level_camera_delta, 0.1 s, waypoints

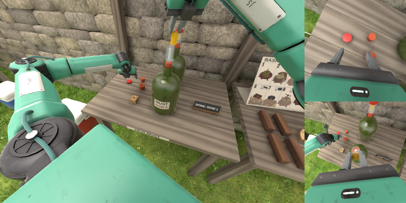R 86 113 478, -10 83 54, 98 1 18, 24. L -159 473 702, 4 87 50, 100 0 -8, 72. Camera 579, 0 72 69, 100 0 0

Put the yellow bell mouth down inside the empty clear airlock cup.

R498498510501499500477 L471541543500497500500
